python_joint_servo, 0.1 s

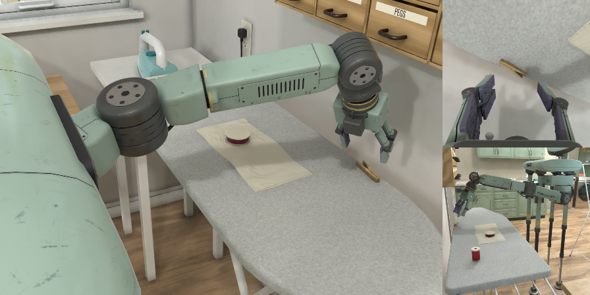R joints 67 105 93 42 100 78 -51, 303 -791 959, 24 -46 -86, 86 51 -3, 72. Torso joints 590. Camera -326 -158 1429, 78 -39 -49, -44 -90 1
arm.servo_j([1.166, 1.840, 1.622, 0.736, 1.747, 1.362, -0.891])
arm.gripper.move(0.072)
torso.move(0.590)

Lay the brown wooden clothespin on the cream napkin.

arm.servo_j([1.169, 1.838, 1.622, 0.730, 1.747, 1.359, -0.886])
